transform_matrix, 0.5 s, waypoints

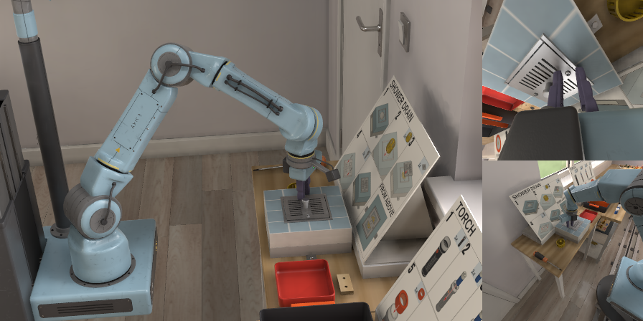R 571 -13 89, 0 1 -100, 51 86 1, 18. Base. Camera 404 -1583 1078, 1 87 -49, 100 -5 -5
matrix: -0.859 0.512 0.004 0.571 0.512 0.859 0.008 -0.013 0.001 0.009 -1.000 0.089; gripper: 0.018
base: 0.000 0.000 0.000

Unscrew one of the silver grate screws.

matrix: -0.872 0.489 0.004 0.573 0.489 0.872 0.009 -0.010 0.001 0.009 -1.000 0.090; gripper: 0.000
base: 0.000 -0.001 0.000
